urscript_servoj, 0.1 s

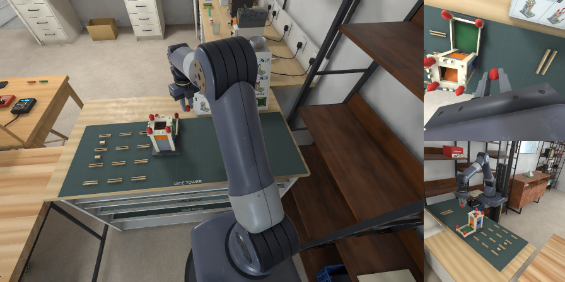R joints -11 46 61 0 73 -10, 606 103 206, 0 0 -100, 35 -94 0, 21. Torso joints 530. Base. Camera 13 137 747, 58 -14 -80, -23 -97 0
servoj([-0.1864, 0.8087, 1.0639, -0.0031, 1.2705, -0.1720])
rq_move(207)
set_torso([0.530])
set_base([0.000, 0.000, 0.0000])

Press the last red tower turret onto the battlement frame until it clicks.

servoj([-0.2723, 0.8376, 1.0046, -0.0020, 1.3040, -0.1001])
rq_move(255)
